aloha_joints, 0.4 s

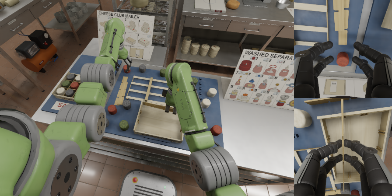R joints -25 -19 94 33 123 140 -25, 463 -37 113, 0 -6 -100, -100 10 0, 0, tips 18 -6 146, 18 7 146, -18 6 146, -18 -6 146. L joints 9 53 23 21 41 -121 -55, 689 296 121, 0 0 -100, -6 100 0, 42, tips 18 29 147, 18 -29 146, -18 -29 147, -18 30 147. Torso joints 747. Base. Head 12 56. Camera 104 16 722, 54 11 -83, 21 -98 0
[0.160, 0.928, 0.408, 0.373, 0.721, -2.107, -0.952, 0.34, 0.018, 0.029, 0.147, 0.018, -0.029, 0.146, -0.018, -0.029, 0.147, -0.018, 0.030, 0.147, -0.428, -0.337, 1.648, 0.572, 2.140, 2.449, -0.439, 0.00, 0.018, -0.006, 0.146, 0.018, 0.007, 0.146, -0.018, 0.006, 0.146, -0.018, -0.006, 0.146, 0.747, 0.000, 0.000, 0.000, 0.208, 0.977]

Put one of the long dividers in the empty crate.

[0.160, 0.927, 0.408, 0.373, 0.721, -2.107, -0.952, 0.34, 0.018, 0.029, 0.147, 0.018, -0.029, 0.146, -0.018, -0.029, 0.147, -0.018, 0.029, 0.147, -0.472, -0.348, 1.646, 0.579, 2.155, 2.433, -0.475, 0.00, 0.018, 0.015, 0.133, 0.018, -0.026, 0.125, -0.018, -0.024, 0.125, -0.018, 0.025, 0.125, 0.747, 0.000, 0.000, 0.000, 0.211, 0.977]
